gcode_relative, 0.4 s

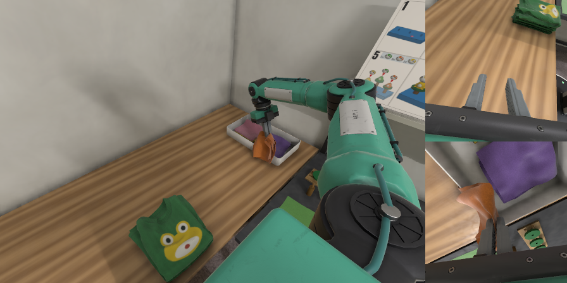R 468 -726 880, -40 0 -92, -31 -94 13, 3. L 515 344 940, 15 -81 -57, -98 -18 1, 30. Base. Head -43 40. Camera 116 -58 1440, 56 -52 -65, -68 -73 0

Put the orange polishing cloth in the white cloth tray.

T1 G91 G1 X1.6 Y-24.4 Z-14.8 A0.0 B0.0 C0.0 S0.0
